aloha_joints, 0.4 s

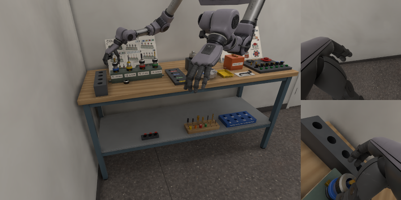R joints -1 39 88 28 -51 18, 474 -541 965, 0 0 -100, 96 -27 0, 69, tips 15 5 124, 24 89 126, 5 88 125, -11 40 66, -27 38 59. L joints 20 -3 102 -3 -85 -1, 569 255 1085, 0 0 -100, -100 0 0, 96, tips 15 12 123, 26 -105 124, 5 -106 125, -16 -106 122, -40 -102 103. Torso joints 635. Base. Camera 1083 594 1357, -56 -67 -49, -75 66 -5
[0.349, -0.050, 1.774, -0.048, -1.476, -0.011, 1.00, 0.015, 0.012, 0.123, 0.026, -0.105, 0.124, 0.005, -0.106, 0.125, -0.016, -0.106, 0.122, -0.040, -0.102, 0.103, -0.025, 0.678, 1.531, 0.488, -0.892, 0.320, 0.72, 0.015, 0.005, 0.124, 0.024, 0.089, 0.126, 0.005, 0.088, 0.125, -0.011, 0.040, 0.066, -0.027, 0.038, 0.059, 0.635, 0.000, 0.000, 0.000]

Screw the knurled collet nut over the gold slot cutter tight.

[0.350, -0.052, 1.772, -0.049, -1.475, -0.011, 1.00, 0.015, 0.012, 0.123, 0.026, -0.105, 0.124, 0.005, -0.106, 0.125, -0.016, -0.106, 0.122, -0.040, -0.102, 0.103, 0.117, 0.602, 1.421, 0.465, -0.929, 0.227, 0.61, 0.015, 0.007, 0.125, 0.025, 0.089, 0.126, 0.005, 0.089, 0.125, -0.011, 0.040, 0.066, -0.027, 0.038, 0.060, 0.635, 0.000, 0.000, 0.000]
